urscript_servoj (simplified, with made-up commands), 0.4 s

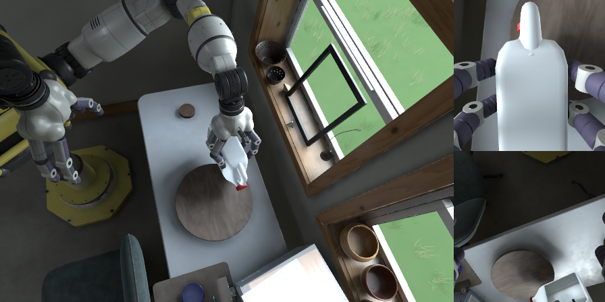R joints 143 1 -92 78 -40 98 135, 449 129 426, 0 0 -100, -58 81 0, 202, tips 29 -117 235, 29 116 235, -29 116 235, -29 -116 235. L joints -41 125 52 92 -66 74 -88, 786 509 212, 29 -14 -95, -44 -90 0, 88, tips 30 58 235, 29 -55 234, -29 -53 234, -29 43 233. Torso joints 395. Camera 968 120 1177, -20 36 -91, 76 65 9
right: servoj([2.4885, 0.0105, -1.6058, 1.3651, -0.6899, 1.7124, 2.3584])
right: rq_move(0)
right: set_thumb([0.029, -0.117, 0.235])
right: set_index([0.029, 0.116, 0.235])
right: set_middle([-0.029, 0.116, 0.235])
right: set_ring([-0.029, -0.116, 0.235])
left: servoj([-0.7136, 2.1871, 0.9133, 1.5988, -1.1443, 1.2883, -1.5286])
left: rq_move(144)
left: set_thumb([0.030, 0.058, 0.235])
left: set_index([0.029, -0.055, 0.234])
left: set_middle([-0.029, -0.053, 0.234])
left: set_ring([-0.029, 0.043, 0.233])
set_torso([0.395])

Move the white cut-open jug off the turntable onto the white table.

right: servoj([2.4892, 0.0076, -1.6067, 1.3623, -0.6905, 1.7155, 2.3574])
left: servoj([-0.6415, 2.0395, 0.8625, 1.6512, -1.1836, 1.3558, -1.6126])
left: rq_move(163)
left: set_thumb([0.030, 0.045, 0.233])
left: set_index([0.029, -0.043, 0.233])
left: set_middle([-0.029, -0.044, 0.233])
